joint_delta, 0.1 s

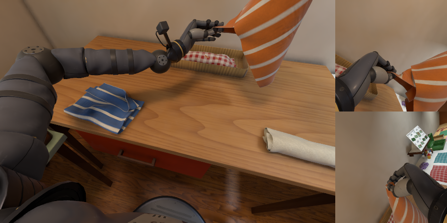R joints 135 24 -80 79 53 -101 130, 592 -152 1421, 87 25 -43, 32 -94 9, 0, tips 14 43 122, 18 55 126, 4 58 126, -13 50 122, -27 52 109. L joints 88 37 -98 97 128 31 42, 651 -12 1086, 22 -97 14, -94 -24 -24, 0, tips 15 -41 125, 22 -52 126, 3 -50 126, -13 -47 122, -28 -49 109. Torso joints 583. Base. Head 15 52. Camera 123 20 1288, 60 16 -79, 26 -97 0

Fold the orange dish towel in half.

R493539511531514537470500t505521490i501484494m500490496r500500500l500500500 L534536493508469440507500t504469485i497520491m501508495r500500500l500500500 T499 B500500500
